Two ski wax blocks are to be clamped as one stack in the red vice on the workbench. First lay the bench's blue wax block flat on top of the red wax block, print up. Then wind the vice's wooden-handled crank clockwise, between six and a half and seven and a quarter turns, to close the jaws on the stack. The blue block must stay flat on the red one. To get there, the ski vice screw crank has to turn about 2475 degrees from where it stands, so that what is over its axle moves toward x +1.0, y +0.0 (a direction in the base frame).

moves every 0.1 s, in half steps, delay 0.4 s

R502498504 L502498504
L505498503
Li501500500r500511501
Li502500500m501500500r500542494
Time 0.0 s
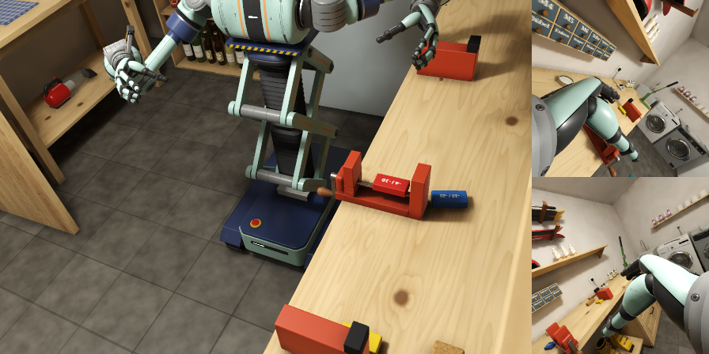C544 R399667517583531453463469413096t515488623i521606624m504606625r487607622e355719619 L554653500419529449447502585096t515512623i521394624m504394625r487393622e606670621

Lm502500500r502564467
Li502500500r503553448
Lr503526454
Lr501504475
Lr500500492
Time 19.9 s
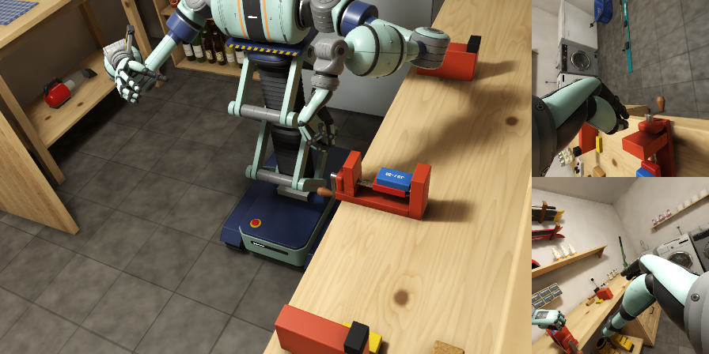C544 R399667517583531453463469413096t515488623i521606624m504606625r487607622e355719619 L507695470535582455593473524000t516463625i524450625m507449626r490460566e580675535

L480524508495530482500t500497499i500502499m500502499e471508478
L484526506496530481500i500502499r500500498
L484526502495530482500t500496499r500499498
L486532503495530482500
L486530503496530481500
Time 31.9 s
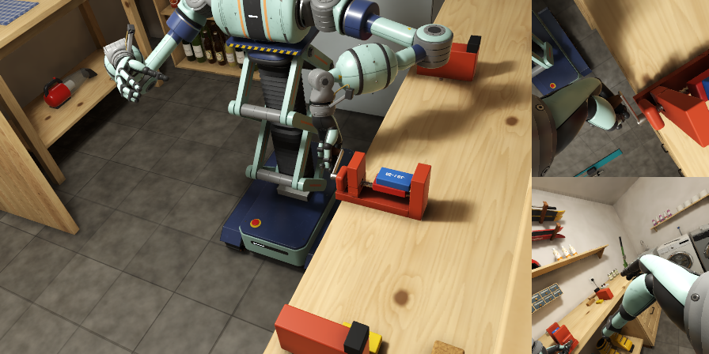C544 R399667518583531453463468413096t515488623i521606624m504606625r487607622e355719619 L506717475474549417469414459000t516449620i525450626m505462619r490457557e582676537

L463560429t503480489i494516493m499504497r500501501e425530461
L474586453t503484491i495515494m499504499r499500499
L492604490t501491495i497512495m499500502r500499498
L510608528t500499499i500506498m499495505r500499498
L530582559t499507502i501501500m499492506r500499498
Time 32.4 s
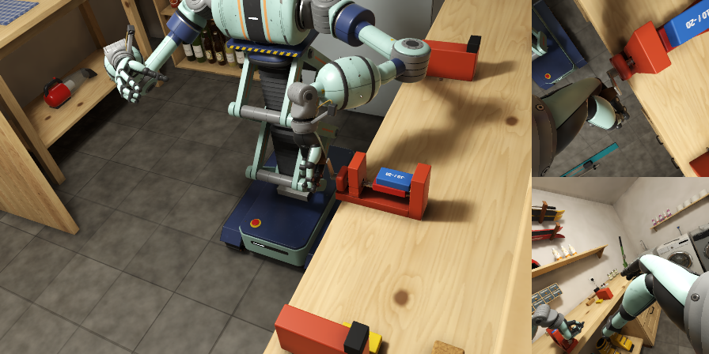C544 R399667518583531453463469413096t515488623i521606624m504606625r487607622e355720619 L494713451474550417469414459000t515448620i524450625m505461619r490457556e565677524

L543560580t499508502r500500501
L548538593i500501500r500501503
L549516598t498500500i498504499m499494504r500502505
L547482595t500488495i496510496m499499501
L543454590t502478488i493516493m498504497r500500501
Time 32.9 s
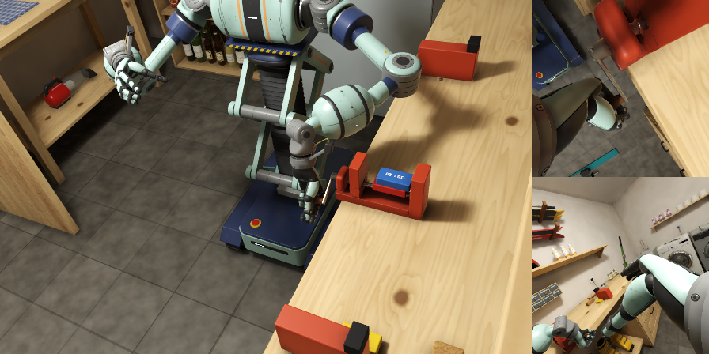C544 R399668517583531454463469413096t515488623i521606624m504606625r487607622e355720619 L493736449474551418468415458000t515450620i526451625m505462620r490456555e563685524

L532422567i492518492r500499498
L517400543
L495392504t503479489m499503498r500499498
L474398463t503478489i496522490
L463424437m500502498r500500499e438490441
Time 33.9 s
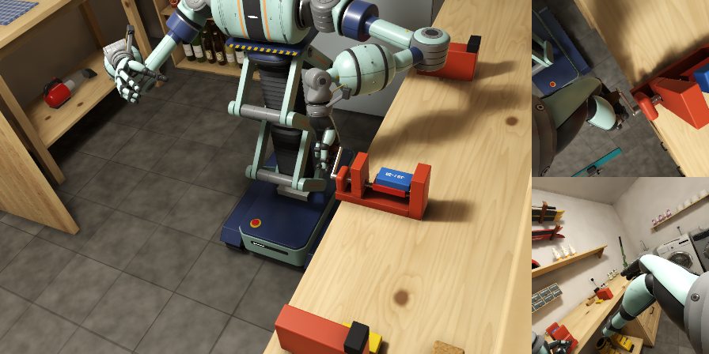C544 R399667517583531453463469413096t515488623i521606624m504606625r487607622e355719619 L504715471473549417469414459000t515450620i524450626m505463620r490457556e580677535

L475582452t503484492i494515494m499505499r500499499
L489600481t501492495i496511496m499501501r500499498
L509604523t499500500i498504499m500496503
L527588557t499508502i500501500m500492505r500499498
L541566578r500500501
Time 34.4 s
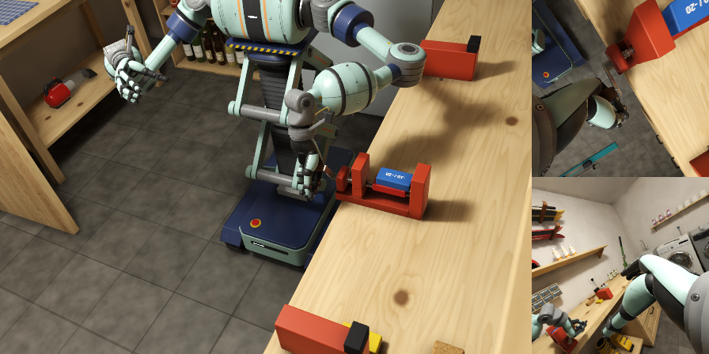C544 R399667517583531453463469413096t515488623i521606624m504606625r487607622e355719619 L492715448474550417469414458000t516448620i525451625m505460619r490458557e562679523

L548546590m499492505r500501503
L551520597t499501500i498504498m499495503r500502505
L549492598t500489495i496510496m499500500
L545458591t502479489i493515494m498505497r500501501
L536430575m499504497r500500498
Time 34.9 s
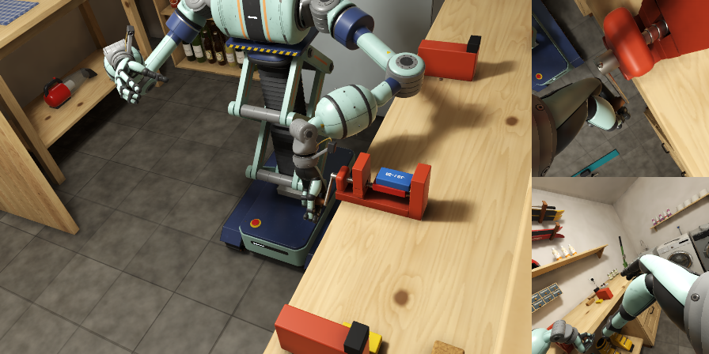C544 R399668517583531454463469413096t515488623i521606624m504606625r487607622e355720619 L494739453474550417469415458000t516450620i526452625m505462620r490456554e566687526

L519406547i492516493r500499498
L505398521t504483491i495519491m499504497r500499498
L491414492t504482491m500503498e476482474
L481436471
L482456466t504481490i495516492
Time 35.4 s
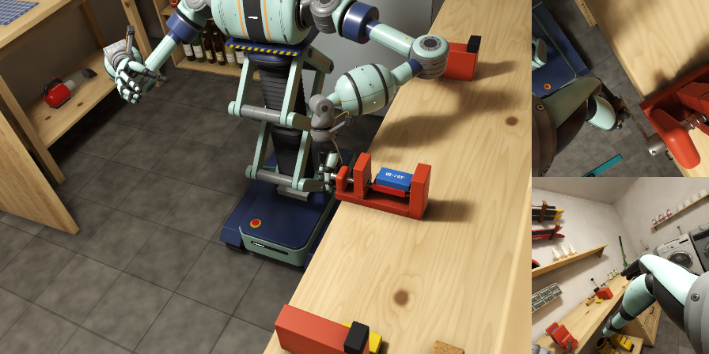C544 R399667517583531454463469413096t515488623i521606624m504606625r487607622e355720619 L507735475474549417469414459000t515448619i523450626m505463620r490458558e583682538

L485472473r500500499
L492484487
L497492498
Li494514493
hold
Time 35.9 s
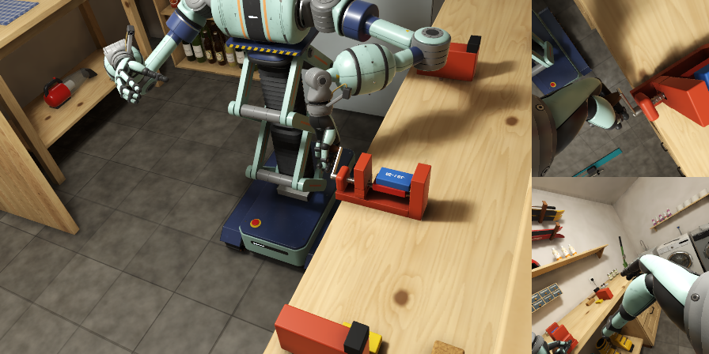C544 R399668517583531453463469413096t515488623i521606624m504606625r487607622e355719619 L505716473474549417469414459000t515447620i524452625m505462619r490457556e581677536

hold
Lt502491495i497511496m499500499r500499498
Lt501499498i499507497m500496501
Lt500507502i500502499m500493503r500499498
Lt498510504i499500500m500492504r500500501
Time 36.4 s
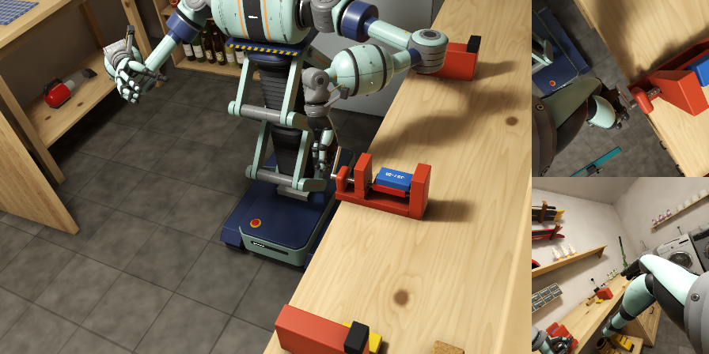C544 R399667517583531453463469413096t515488623i521606624m504606625r487607622e355719619 L503714471474549417469414459000t515446619i524452625m505462620r490457556e580677535

Lt498509504m499492504r500501503
L500496500r500502505
L492486483
L481476461r500501503
L468480437t498509503i500502500r500500502
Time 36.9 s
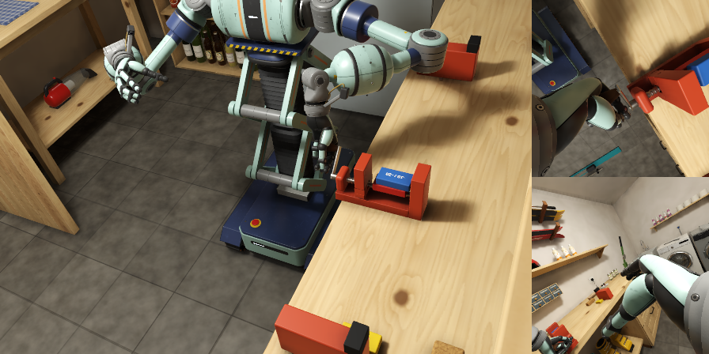C544 R399667517583531453463469413096t515488623i521606624m504606625r487607622e355719619 L503714471474549417469414459000t516448620i527451625m505460620r490456554e580677535

L458494419t498509502
L454520414i500499500m499490504r500500501
L459546422i500501500m499493504
L472572445
L484592470
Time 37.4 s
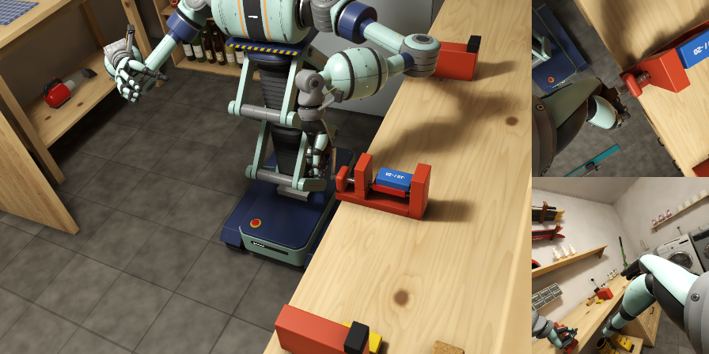C544 R399667518583531453463469413096t515488623i521606624m504606625r487607622e355719619 L498710461474549417469414459000t516449620i527451625m505459620r490458560e574677530

L502602508t497507502
L522596546i501500500
L537572571e539522524
L544554585i501499500
L547530595t496507502m498493505
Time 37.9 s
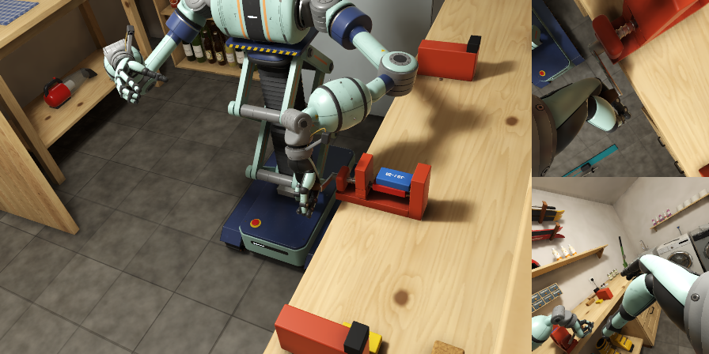C544 R399668517583531453463469413096t515488623i521606624m504606625r487607622e355719619 L490726444474551418468415457000t516451620i527452625m505459619r490458560e559682521

L549506598t498498500i498504499m498497503
L547474592t500487494i496510496m499503499
L540446580t502477488i493515493m499508495r500500498
L527418557i492516493r500499497
L512398529t500478489i494517493m498506497
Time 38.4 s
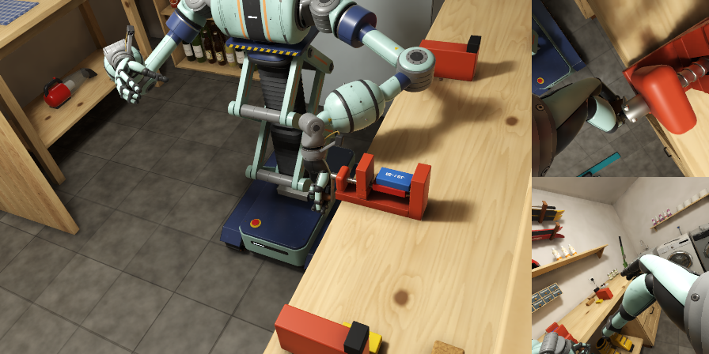C544 R399668517583531454463469413096t515488623i521606624m504606625r487607622e355719619 L500741463474549417469414459000t516453620i528450625m504458620r490458560e572686530

L488396489t502478489i500523491r500499498
L467404449t503477488r500499498
L460432427
L457450418i499522491m499503498e421498435
L456472415m499504498
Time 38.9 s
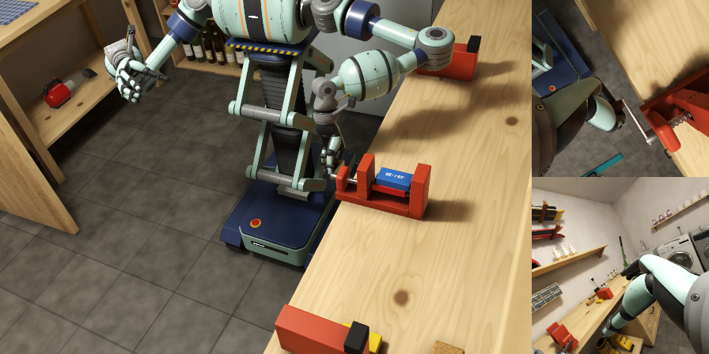C544 R400667518583531454463469413096t515488623i521606624m504606625r487607622e355719619 L508724478473549417469414459000t515453621i516445626m504464618r490457557e585679540

L454500411t502481492i498516493m500498500
L455534417t502482492r500501501
L463562429t503476488i496520491m499504498
L477586458t502483491i498519493m499503500r500499499
L493602488t501492496i499514495m500500502r500499498
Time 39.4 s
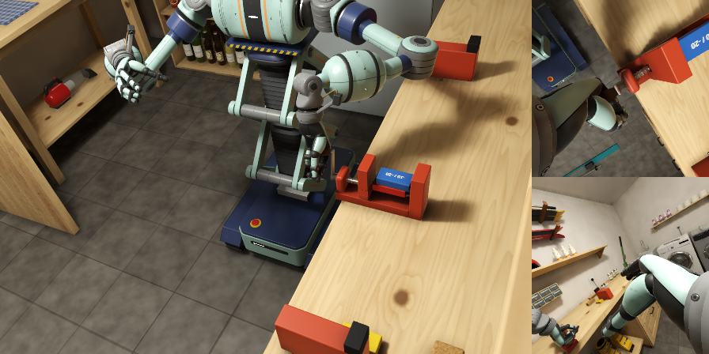C544 R399667518583531453463469413096t515488623i521606624m504606625r487607622e355720619 L497710458474549417469414459000t516452621i522448626m505462619r490457556e572677528

L513602531t499500499i501509497m500495504
L531580562t499504500i506506499m500490506
L542560581i501504499r500501502
L545542591m499492505r500501504
L547516595r500502504
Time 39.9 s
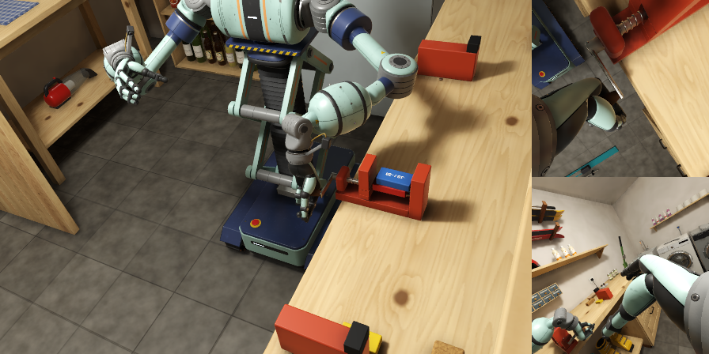C544 R399668517583531454463469413096t515488623i521606624m504606625r487607622e355720619 L490730445474552418468416457000t515453622i521446626m505463619r490456555e559684522

L549490596t499493497i498507498m499498501r500501504
L544458585t501481491i495513494m499504497r500501502
L535428570t502473486i493518492m499508494r500500499
L519406539t501475488i492519492
L501392506i492521491m498506496r500499497
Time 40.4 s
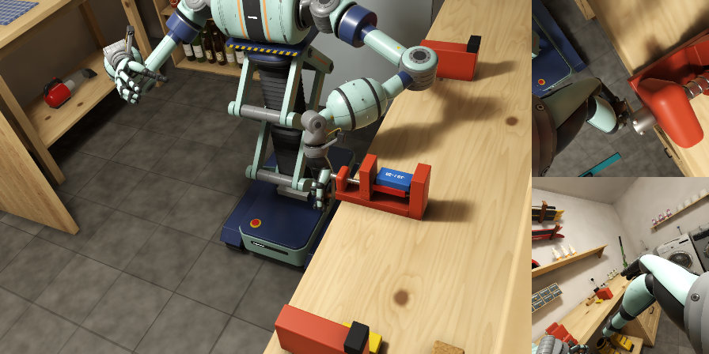C544 R399668517583531454463469413096t515488623i521606624m504606625r487607622e355720619 L501741466474549417469414459000t516457622i526448626m505459622r490458558e574687531

L479400467t501479489i492521491e459488460
L463424437i493517492r500499498e436494440
L457444420t503478489i493517492m499504498
L456460415
L455488412t502483492i495513493m500499499
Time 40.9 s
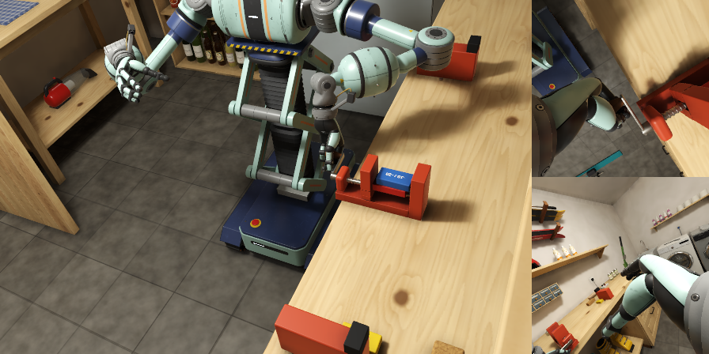C544 R399667518583531453463468413096t515488623i521606624m504606625r487607622e355719619 L507721477474548417470414460000t516451620i525450626m505462620r490458557e585679540

L454518411t500494498i496507497m500495502r500500501
L459550424t503479488i493518492m499505497
L469576443t503482489i496519492m499505498
L485596476t501489494i496514495m499502501r500499498
L502608511t500497497i498507497m499497503
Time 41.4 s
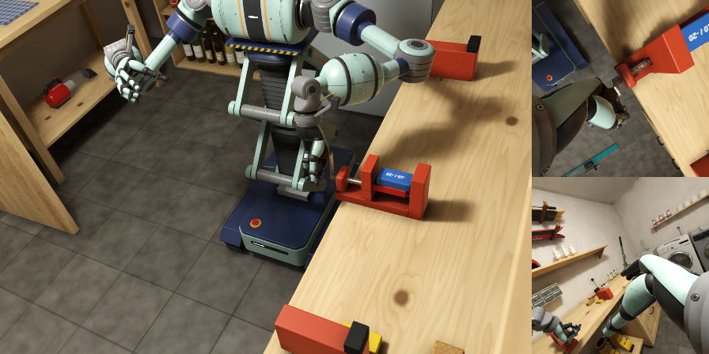C544 R399667518583531453463469413096t515488623i521606624m504606625r487607622e355720619 L496711455474549417469414459000t516449621i524449626m505461619r490457556e570678527

L521594548t499504500i502502499m499492506
L536568572t498506501i501501500m499491506r500500501
L546546586r500501503
L550530594i500501500m498491506r500502504
L549502596t498502501i499503499m498493505r500502504
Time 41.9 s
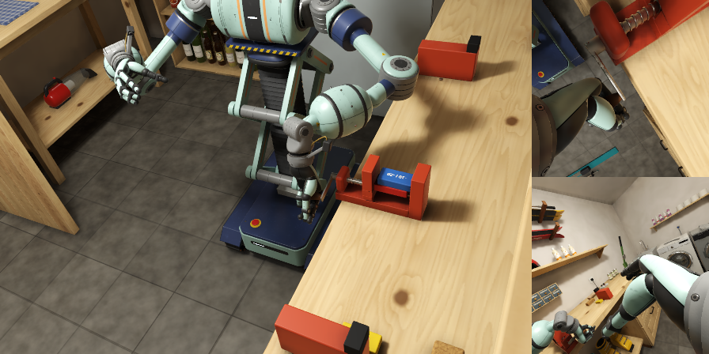C544 R399668517583531454463469413096t515488623i521606624m504606625r487607622e355720619 L491733446474551418468415457000t515451620i524451625m505463619r490456555e559686522

L546472593t499490496i496510496m498498501
L537440578t501479489i493516493m498504497r500500501
L527414557t502476488i493517493m499506496r500499498
L507400522t502479489i494519492
L487396487t503479489i500524490r500499497e470482470
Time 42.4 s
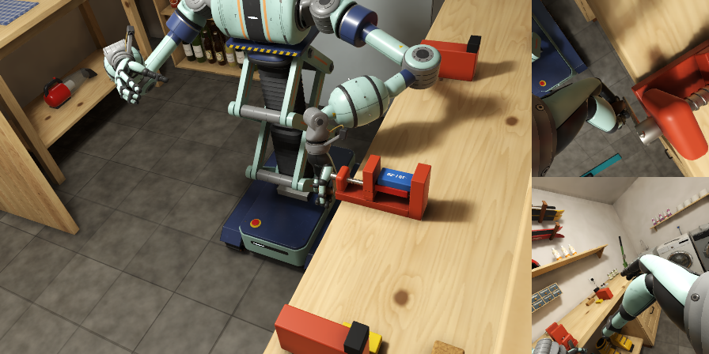C544 R399668517583531454463469413096t515488623i521606624m504606625r487607622e355720619 L503741469474549417469414459000t516453621i527449626m505461622r490458559e576687533

L467408449t503478488e444492448
L458434426m499503497e425502435
L456456415t503478489m500503497e415508433
L455474412e414506437
L454504411t502484493i495514494m500498500e414514445
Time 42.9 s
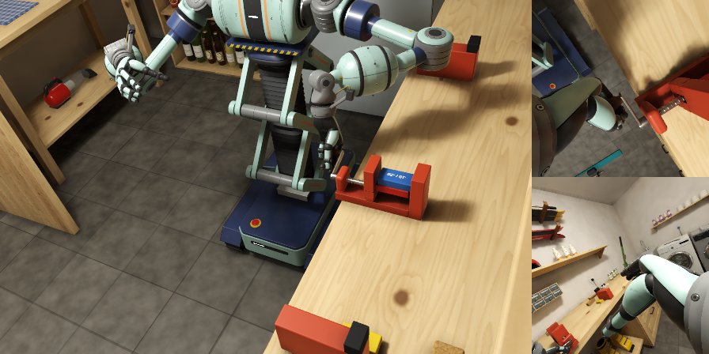C544 R399667518583531453463469413096t515488623i521606624m504606625r487607622e355719619 L506718476474549417469414460000t516451620i523447626m505463620r490457557e584679539

L457532418t503479489i494519491m499505497
L466560436t503481489i495518492m499504498r500500499
L476580457t502489494i498516494m499501501r500499498
L490592486t500498498i499510497m499497503r500499498
L504594515t498506501i499505499m499493505r500499498
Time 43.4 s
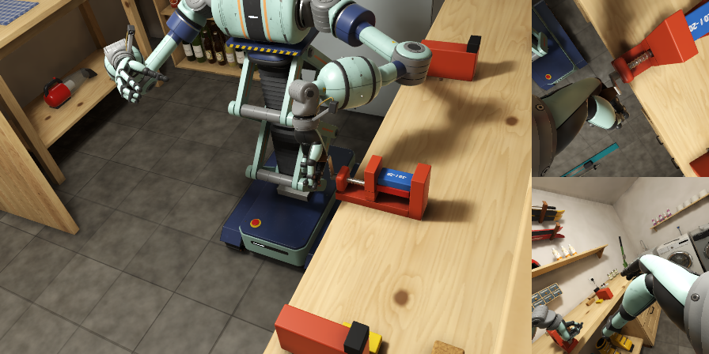C544 R399667518583531453463469413096t515488623i521606624m504606625r487607622e355720619 L495712453474549417469414459000t515449621i523447626m505462619r490457556e567679526

L514570533t498506501i498502499r500500501
L519544539t498505501r500501503
L521532541i499503499r500502504
L519526537r500502504
L519520532r500501503
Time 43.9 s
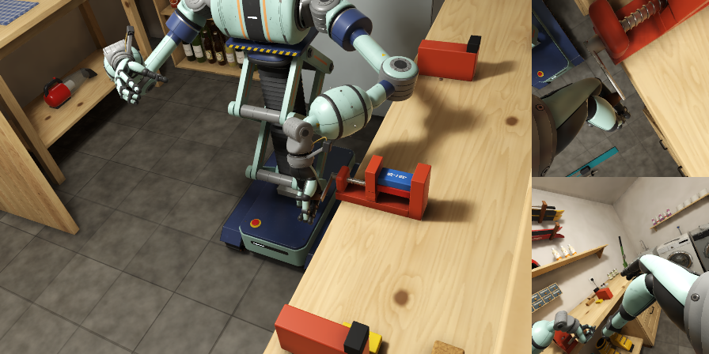C544 R399668517583531454463469413096t515488623i521606624m504606625r487607622e355720619 L491732446474551418468415457000t516452621i526450626m505462621r490456554e559686522

L518514531
L512508525
Li499502499r500500501
Lt497503500
hold
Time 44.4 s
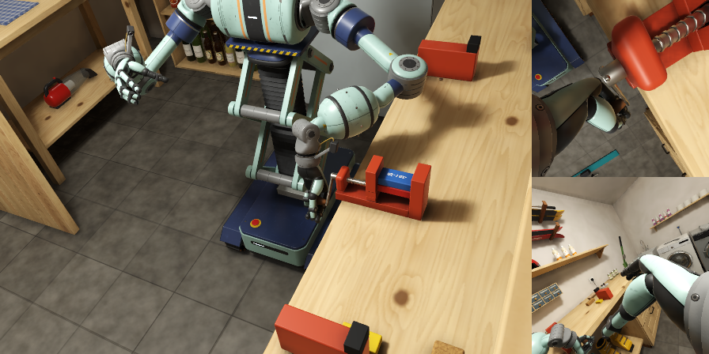C544 R399668517583531454463469413096t515488623i521606624m504606625r487607622e355720619 L495739453474550417469414459000t516453621i527449626m505462621r490458559e566689526

L503500509m499495503
L499500502t497508502i500496501m499490504r500501501
L494500494t497520503i502484504m499476506r500501503
L492500494t497531502i501473502m498468504r500501505
L490500501t499527501i500476501m500472501r500501505
L490500508t500516500i498484499m501482498
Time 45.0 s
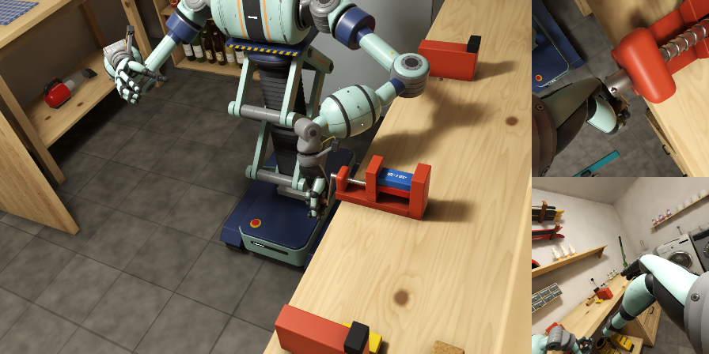C544 R399668517583531454463469413096t515488623i521606624m504606625r487607622e355720619 L496740455474550417469414459000t516455620i526450625m505460622r490458560e568689527

L488498511i498490499m502491499r500500501
L473498518t500501501i498497498m502496499
L455498528t501500501
L445502538i499501499
L448508549
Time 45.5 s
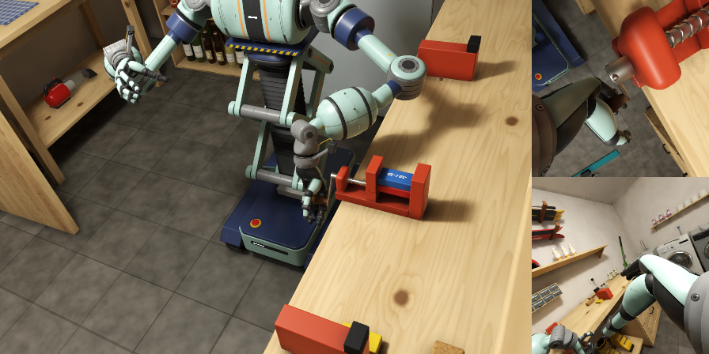C544 R399668517583531453463469413096t515488623i521606624m504606625r487607622e355720619 L493741454474549417469414459047t514485623i527423628m503424627r490460566e565690526

L450514563t501499500i499501499m501500499e455516484
L450518575
L449520579
L452522579
L462516564
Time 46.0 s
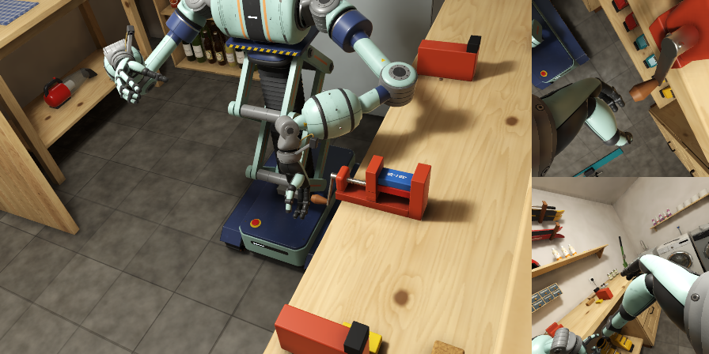C544 R399668517583531453463469413096t515488623i521606624m504606625r487607622e355719619 L481741462474549417469414459052t515487624i525420626m505421626r490460566e559693523

L474512545
L486506524
L496500509
hold
hold
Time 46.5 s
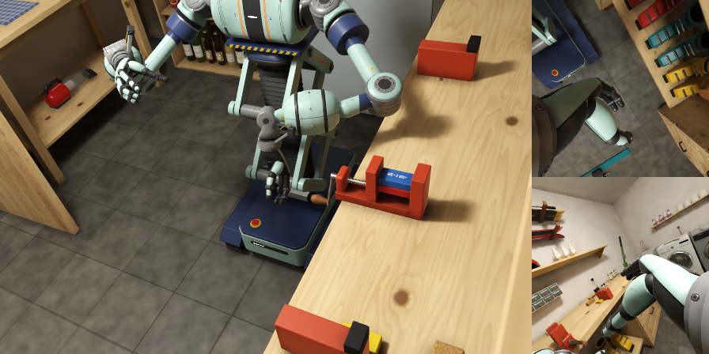C544 R399668517583531454463469413096t515488623i521606624m504606625r487607622e355719619 L468747482474549417469414459051t515486624i524421625m506421625r490460566e550698521

hold
hold
hold
hold
hold
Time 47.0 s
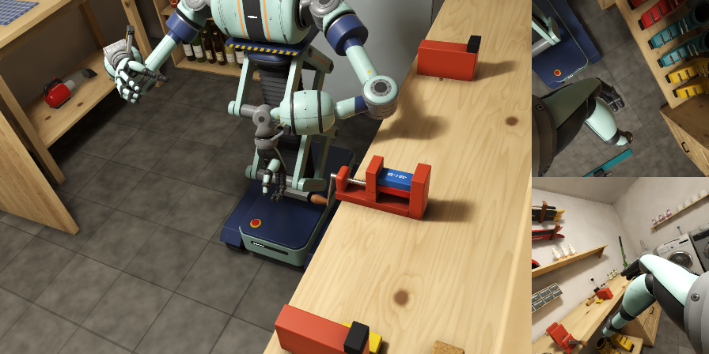C544 R399667517583531453463469413096t515488623i521606624m504606625r487607622e355719619 L466748485474549417469414459051t515486624i524421625m506421625r490460566e548699521

hold
hold
hold
hold
hold
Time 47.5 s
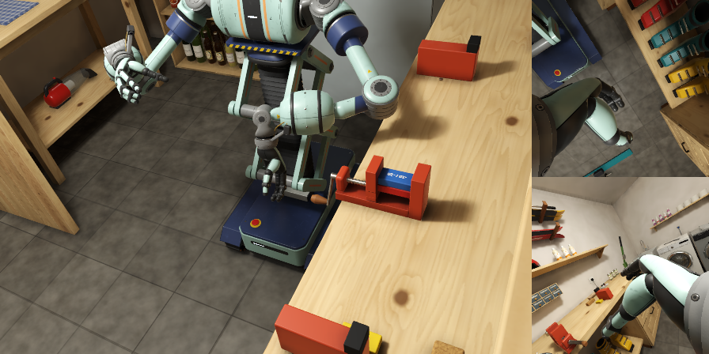C544 R399667517583531453463469413096t515488623i521606624m504606625r487607622e355719619 L466748485474549417469414459051t515486624i524421625m506421625r490460566e548699521

done
